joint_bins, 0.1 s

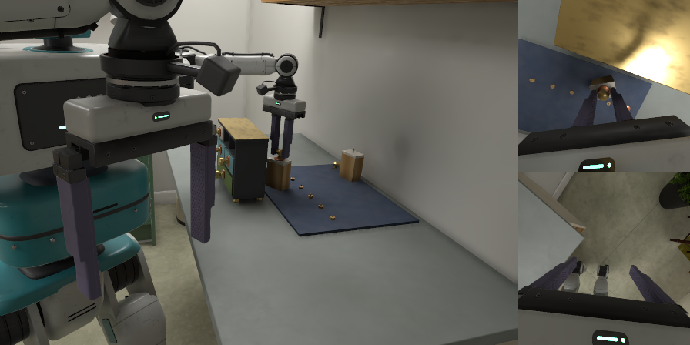R joints 116 27 -92 95 -66 98 -111, 429 -96 261, 0 0 -100, 0 -100 0, 128. L joints 87 140 -83 107 93 -94 52, 68 636 123, 0 0 -100, -100 10 0, 34. Torso joints 322. Base. Camera 735 -311 497, -58 73 -36, 77 63 6

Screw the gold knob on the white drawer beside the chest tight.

128 128 128 128 128 128 128 255 127 128 129 128 128 128 171 67 128 128 128 128
